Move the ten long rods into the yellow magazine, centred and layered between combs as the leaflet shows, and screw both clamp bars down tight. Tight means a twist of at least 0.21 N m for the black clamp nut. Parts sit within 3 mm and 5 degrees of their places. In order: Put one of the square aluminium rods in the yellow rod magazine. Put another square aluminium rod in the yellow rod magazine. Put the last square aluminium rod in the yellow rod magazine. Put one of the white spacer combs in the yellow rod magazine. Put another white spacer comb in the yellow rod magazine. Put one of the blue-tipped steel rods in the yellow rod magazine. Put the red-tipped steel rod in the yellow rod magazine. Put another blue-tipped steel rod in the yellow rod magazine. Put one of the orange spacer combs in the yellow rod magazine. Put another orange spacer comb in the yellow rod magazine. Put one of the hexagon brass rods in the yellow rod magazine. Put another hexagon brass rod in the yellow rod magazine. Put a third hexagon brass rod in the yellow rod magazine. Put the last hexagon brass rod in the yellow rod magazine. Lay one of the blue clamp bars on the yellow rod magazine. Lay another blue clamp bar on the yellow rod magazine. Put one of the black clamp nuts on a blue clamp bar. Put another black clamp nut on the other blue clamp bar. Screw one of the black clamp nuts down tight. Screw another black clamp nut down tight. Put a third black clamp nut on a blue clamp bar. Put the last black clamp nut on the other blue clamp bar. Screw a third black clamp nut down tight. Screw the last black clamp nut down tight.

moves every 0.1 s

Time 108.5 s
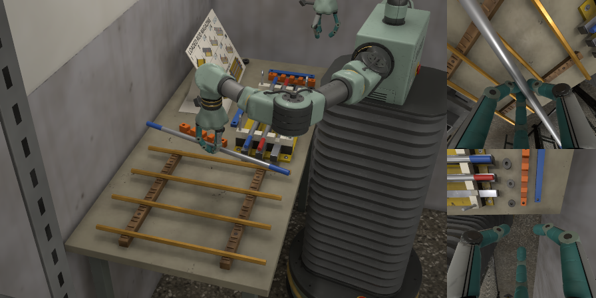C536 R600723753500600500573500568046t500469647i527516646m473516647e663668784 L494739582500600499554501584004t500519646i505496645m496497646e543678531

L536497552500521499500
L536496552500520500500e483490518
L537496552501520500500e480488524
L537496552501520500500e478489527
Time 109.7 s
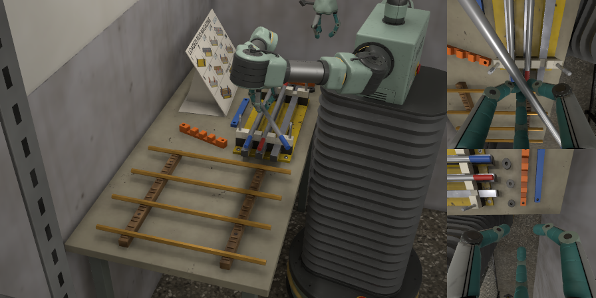C536 R600724753500600500573500568046t500469647i527516646m473516647e663667784 L533739640499600499598501521004t500519646i505496645m496497646e519668570

L536497551501520500500e486495566
L536496551501520500500e490495567
L536497551500520500500e494497569
L536498550500520499500e499498568
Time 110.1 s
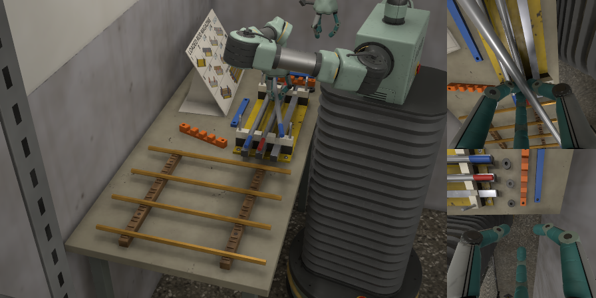C536 R600723753500600500573500568046t500469647i527516646m473516647e663667784 L546739659499600499600501496004t500519646i505496645m496497646e515666595

L534506548500520499500e503503566
L532516544501518499500e505510560
L525530534501514500500
L517538523501510500500
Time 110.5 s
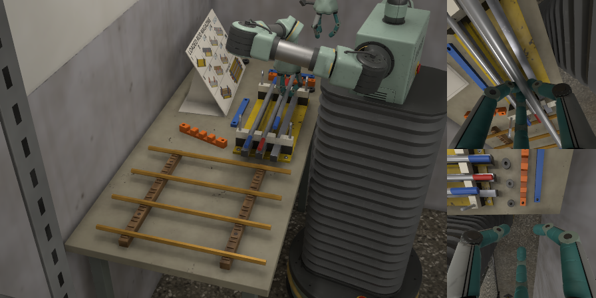C536 R600724753500600500573500568046t500469647i527516646m473516647e663667784 L557748675499600499597501475004t500519646i506496645m496497645e517670619

L509537510
L504529503
L501518499
L500510498
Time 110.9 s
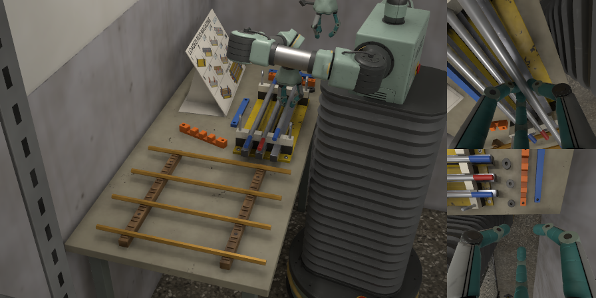C536 R600724753500600500573500568046t500469647i527516646m473516647e662667784 L559759677499600500596500472004t500519646i505496645m496497645e517678625

hold
hold
L501497499
hold
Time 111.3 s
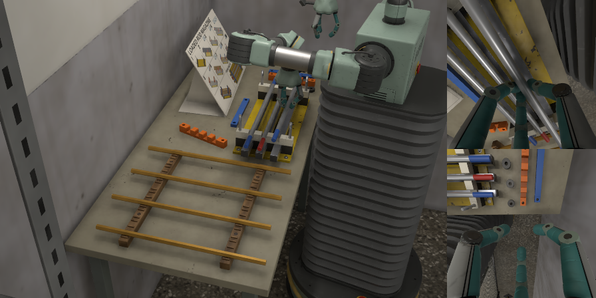C536 R600724753500600500573500568046t500469647i527516646m473516647e663667784 L559760677499600500596501472004t500519646i505496645m496497645e517680625

hold
hold
hold
L501496497
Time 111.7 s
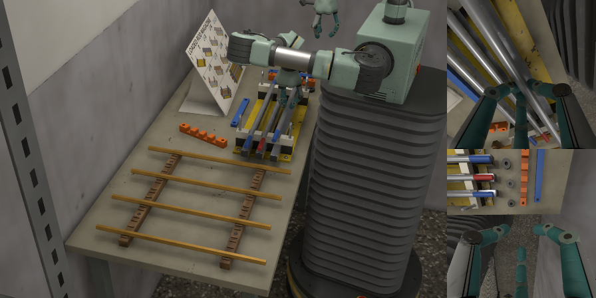C536 R600724753500600500573500568046t500469647i527516646m473516647e663667784 L559760677499600500596501472004t500519646i505496645m496497645e517680625

hold
L500497497
L500497498
hold
hold
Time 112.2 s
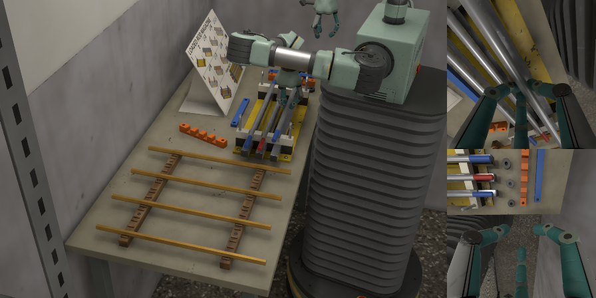C536 R600724753500600500573500568046t500469647i527516646m473516647e663667784 L558760677499600500596501472004t500518646i505496645m496497645e517680624

L500503499501501499500
L499509499502501499500
L498512499502500499500
L499510499
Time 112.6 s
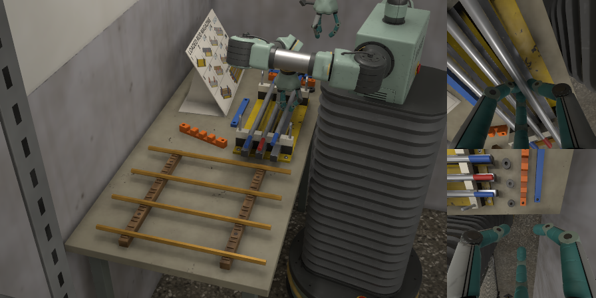C536 R600724753500600500573500568046t500469647i527516646m473516647e663667784 L558764677500600501596500471004t500518646i505496645m496497645e517683623

L500510499
L501510499
L501508499
L501505499
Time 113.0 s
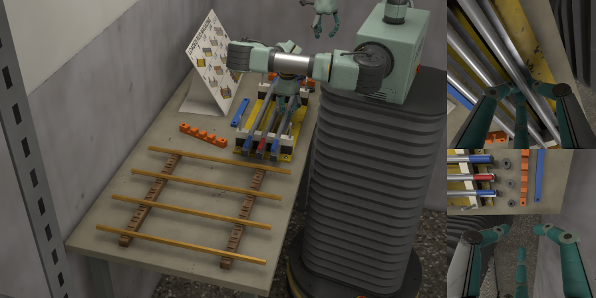C536 R600724753500600500573500568046t500469647i527516646m473516647e663667784 L558768677500600502596500472004t500518646i505496645m496497645e517686624

hold
hold
hold
L501500499t500475485i472516475m528517474
Lt500487493i488507489m512507489
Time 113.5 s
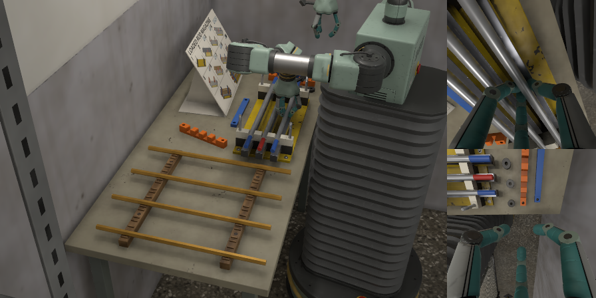C536 R600724753500600500573500568046t500469647i527516646m473516647e663667784 L558770677500600502596500472003t500518646i505497645m496497645e517687624

Lt500501499i508495499m491495499
Lt500509502i516490502m483490502
Lt500509502
Lt500507501m489494502
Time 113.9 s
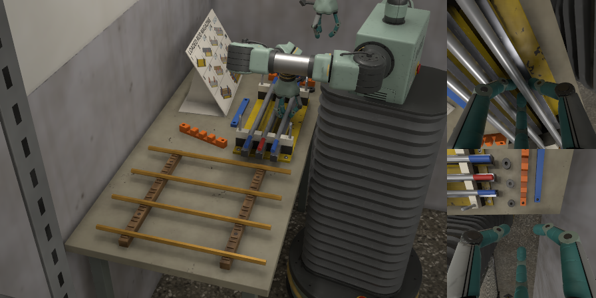C536 R600724753500600500573500568046t500469647i527516646m473516647e663667784 L558770677500600502596500472026t500523646i517490646m483490646e517687624

L500499498t500502501
Lm499499500
R499500499500503500500t500498500i502501500m498501500 L500494498t500499500
R497503500500509500500 L501487498
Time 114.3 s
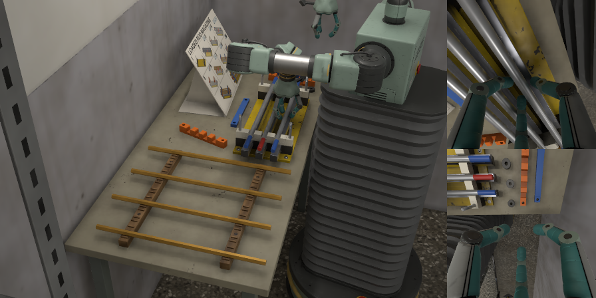C536 R600724753500600500574500567047t500469647i527516646m473516647e662667784 L558769677501600502596500472033t500525647i521488647m479488647e517687624

R495507501501518500500 L501475499t500507499i508496500m493496500
R492511502501526501500 L501466499501499500500t500508500
R489515502501533501500 L492463497500494500500i506496500
R488517503500537501500 L478468493500485500500m497498500
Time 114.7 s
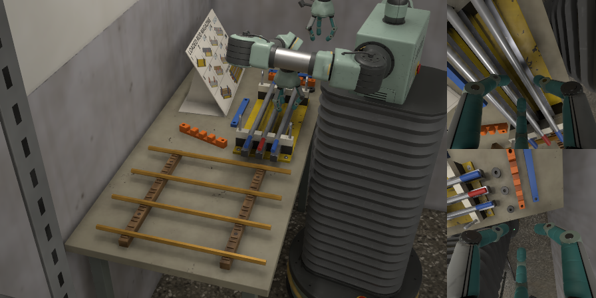C536 R597728754500600501590500543050t500467647i529517646m471517647e660669785 L557759677500600503596500474048t500532647i528484647m473484647e516679622

R487518503500539500500 L462478488499479499500
R487518503500539500500 L451489485500476499500
R486518503500539500500e484506501 L446496484500477500500
R487518503500539500500e486505501 L444499484500477500500
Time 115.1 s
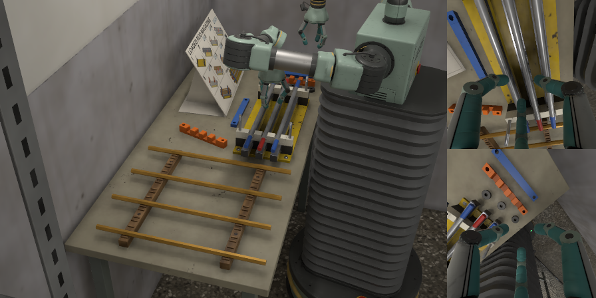C536 R592735756501600500600499495051t500467647i529517646m471517647e655672786 L541753673501600502600499502050t500533647i528483647m471483647e514676609

R487518504501540501500 L444499485499477500500
R488518504501540501500 L444499484499477500500
R488518503500540501500 L444498484499478501500
R488518503500539500500 L444498484500478501500
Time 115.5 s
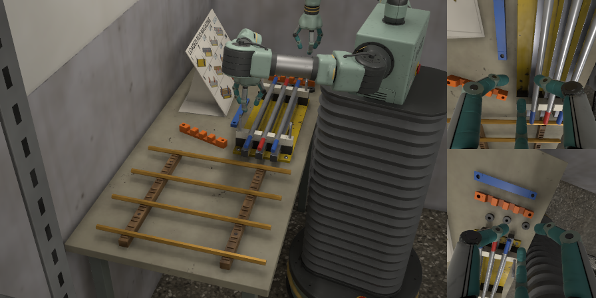C536 R587742758500600500585500447051t500467647i529517646m471517647e651675786 L520753667501600501595499530050t500533647i528483647m471483647e513677599

R487518503500539500500 L444499485500477501500
R487518503500539500500 L444499485500477500500
R487517504501540501500 L444499484500477500500
R488518504501540500500 L445499484499477500500
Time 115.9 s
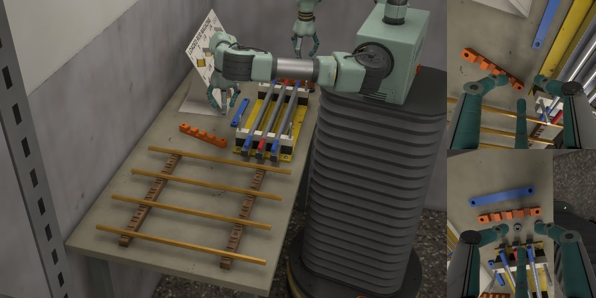C536 R582750759501600500548500412051t500467647i529517646m471517647e646680786 L499753662501600501582499557050t500533647i528483647m471483647e513678594

R488518504500540500500 L450505485499477501500
R487519503500539500500e484513499 L459516488499477501500
R488519503500538501500e487512499 L472525492500480501500
R489521503501535501500 L486529496500486501500
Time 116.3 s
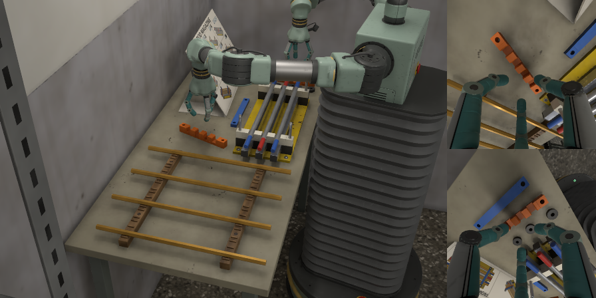C536 R577757761501600500500500400051t500467647i529517646m471517647e641684786 L482758658501600500563500578050t500533647i529483647m471483647e513682596

R491523503500530501500 L497527498500492501500
R494524501500522500500 L501522499
R497521500500514500500 L502514499
R499515500 L501509499
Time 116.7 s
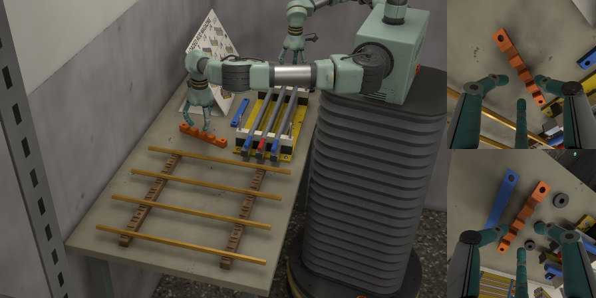C536 R574766762501600499469500405051t500467647i529517646m471517647e638690786 L481767658500600500557500582050t500533647i529483647m471483647e513688597

R499508499 L501504499
R500502499
hold
hold
hold
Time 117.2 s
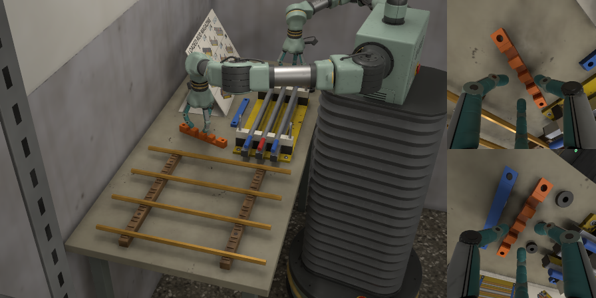C536 R574768762501600500468500405051t500467647i529517646m471517647e638691786 L481769658500600500557500582050t500533647i529483647m471483647e513689598

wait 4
R500509498500501501500 L502509499
R500519497 L502519498
R500525497 L502526498
R499523499 L501523499
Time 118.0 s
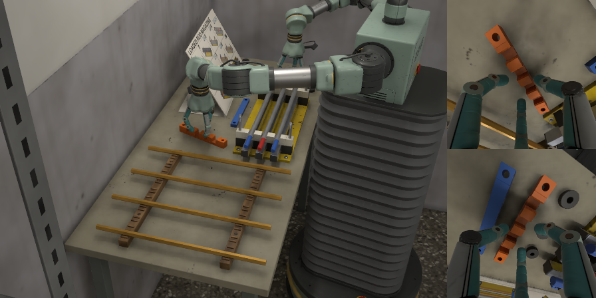C536 R574774762500600499467500406051t500467647i529517646m471517647e637694785 L481775658500600500557500582050t500533647i529483647m471483647e513693598

R500517499 L501517499
R501511499t500504500i497498500m505497500 L501510499t500496500i496502500m504502500
R501504499t500505500i496498500 L501504499t500495500i496503500
Rt500505500i496498500m505497499 Lt500495500i496503500m504503500
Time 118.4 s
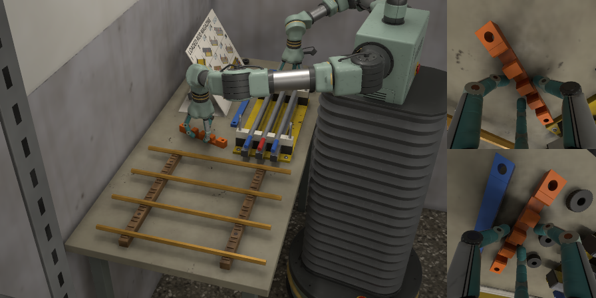C536 R573780762500600500467500406044t500470647i527515646m474515647e636697785 L481780658500600500557500582044t500530647i526485647m474485647e513696599

Rt500505500i496498500m505497499 Lt500495500i496503500m504503500
Rt500505500i496498500m505497500 Lt500495500i496502500m504503500
Rt500505500i496498500 Lt500495500i495502500m504502500
Rt500499500i496498500m504498500 Lt500495500i495502500m505502500
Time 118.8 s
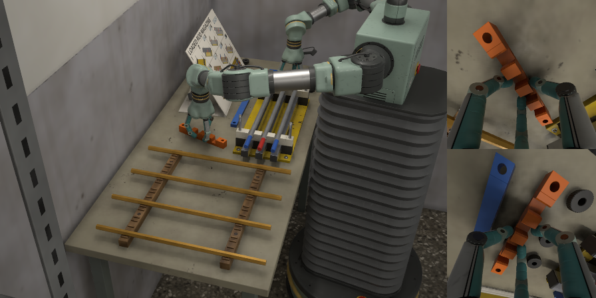C536 R573780762500600500467500406033t500476647i522513646m479512647e636697785 L481780658500600500557500582033t500524647i521487647m478488647e513696599

Ri496498500m505497500 Lt500500499i496503500m505502500
Ri496497500m505497500 Li496503500m505503500
Ri496497500m505497500 Li495504500m505503500
Ri496497500m505497500 Li495504500m505504500
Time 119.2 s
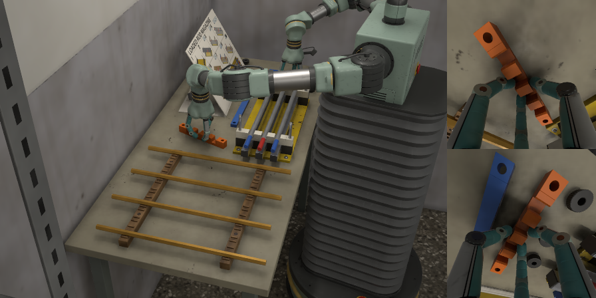C536 R573780762500600500467500406028t500473647i518510647m484510647e636697785 L481780658500600500557500582027t500525646i517489647m483489647e513696599

Ri496498500m505496499 Lt500500501i495504499m505504499
Ri498499500m503497499 L502499499i498502499m505504499
Rt500505499i496498498m505497497 Lt500497499i496503498m503502498
Rt500509497i492496496m508495495 Lt500493497i492505496m507504496
Rt500511496i489494494m511493493 Lt500490496i488507494m510506494
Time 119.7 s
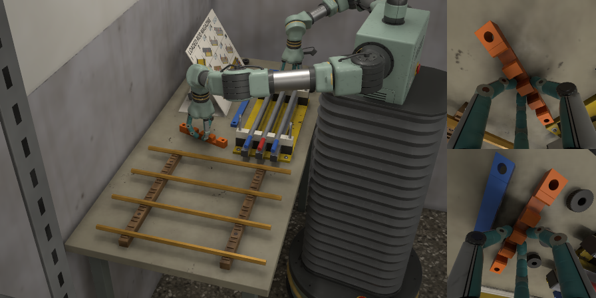C536 R573780762500600500467500406024t500474647i515509647m487508647e636697785 L481780658500600500557500582024t500526647i515491647m486491647e513696599

R501497499 L501497499t500490496i488507493m511507494
R501488499 L501487499
R500476499i491493495 L502474501i489508494
R493462497 L508459510500497500500i490508495m510507495
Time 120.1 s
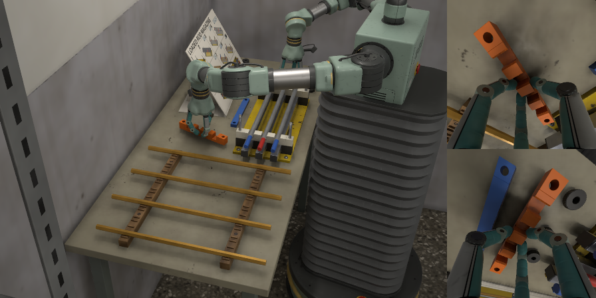C536 R573775762500600500467500406023t500474646i515509646m488509646e637696785 L482775658500600500557500582022t500525647i514491647m487491646e513693598

R484452494e486476499 L516451522500495500500
R471448491501499500500e471473495 L528449534500491500500
R461448489501498500500t500509497m509492495e461472491 L537451538500489500500e502483517
R454450487500498500500 L547452533500487500500e502478517
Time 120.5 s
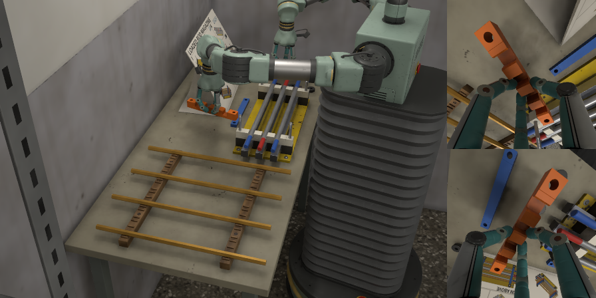C536 R562757759500600500468500405023t500474647i515509646m488509646e629686784 L492757670499600500547500588022t500525647i514491647m487491647e513684603

R454451487500498500500 L552453522500487500500e503473510
R458454487500498500500 L553454510500488500500i490509494m509508494
R465460488 L551460500500489499500
R473469491500499500500 L541469494500491499500
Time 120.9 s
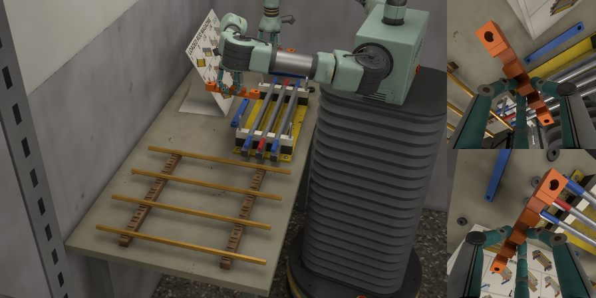C536 R547741755500600500470500404023t500474647i515509646m488508646e615678778 L511741674499600500533500594022t500526647i514492647m487492646e514674604

R480477493 L531478493500493499500
R488486496500499501500i492492495m508491494 L520486494i491508494m508508495
R493490497 L512491497500498500500
L506495498
